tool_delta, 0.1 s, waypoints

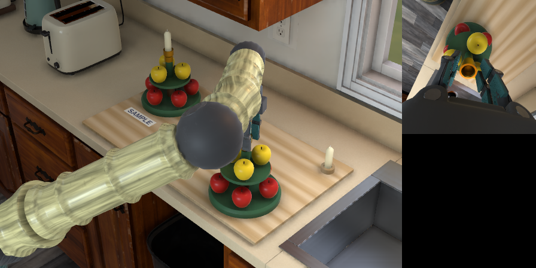R 94 998 1351, 0 100 0, 45 0 89, 44. Camera 2112, -1 59 81, 100 2 0

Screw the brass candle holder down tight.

R500501501500500428500
